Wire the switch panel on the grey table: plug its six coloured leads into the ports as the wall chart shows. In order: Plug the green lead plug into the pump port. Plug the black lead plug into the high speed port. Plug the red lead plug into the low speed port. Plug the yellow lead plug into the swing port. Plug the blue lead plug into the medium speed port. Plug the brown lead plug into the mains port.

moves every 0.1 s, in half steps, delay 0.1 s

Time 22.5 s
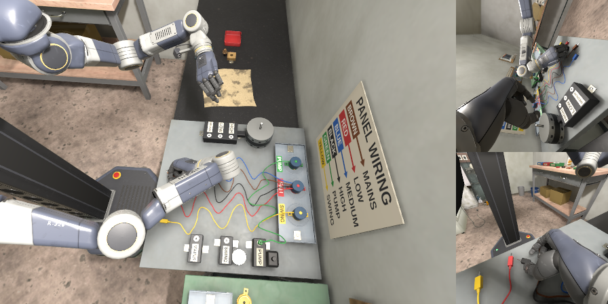C563 R460680311455580460434500575010t515528625i515564625m506543574r490541566l479539560e445630265 L495646378552578464519531593010t515471624i515435626m507456574r490459566l479461559e409644424

R495504497500498500500
R495508495
R495514497500498500500
R497518496
R498518498
R498512498
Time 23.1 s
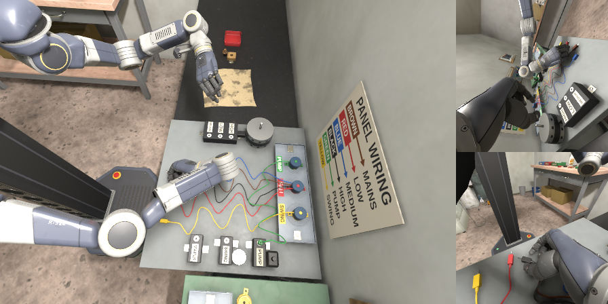C563 R459683310455580460433500574010t515528625i515564625m506543574r490541566l479539560e445631266 L495646378551578464519531593010t515471624i515435626m507456574r490459566l479461559e409645424

R496506499
hold
hold
Rt499501499 L500498498
Rt499506499i500497500
Rt499506500i500496500
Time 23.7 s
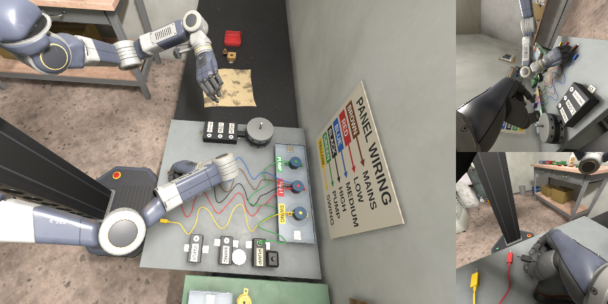C563 R459685310456580459433500574010t516528625i515564625m506543574r490541566l479539560e445631267 L495646379551578464519531593010t515471624i515435626m507456574r490459566l479461559e409644424

Ri500496500
Rt499504500i500495500
Rt499505500i501495500
Rt499505500i501495500
Rt499504499i500497499
